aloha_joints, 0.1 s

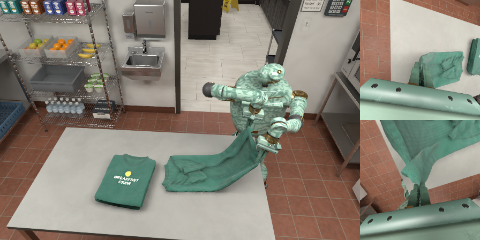R joints 141 27 -96 99 -101 127 27, 443 -112 280, 0 -10 -100, 1 -100 10, 4. L joints 108 -12 -42 39 91 -116 -103, 674 -63 255, 33 -30 -89, -12 -95 28, 6. Torso joints 225. Base. Camera 1588 -345 1297, -74 -11 -66, -15 99 0
[1.880, -0.214, -0.735, 0.684, 1.591, -2.023, -1.793, 0.06, 2.465, 0.465, -1.671, 1.724, -1.770, 2.215, 0.466, 0.04, 0.225, 0.000, 0.000, 0.000]

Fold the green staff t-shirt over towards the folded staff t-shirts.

[1.864, -0.206, -0.732, 0.715, 1.579, -1.997, -1.801, 0.04, 2.401, 0.568, -1.588, 1.767, -1.733, 2.131, 0.519, 0.02, 0.225, 0.000, 0.000, -0.001]
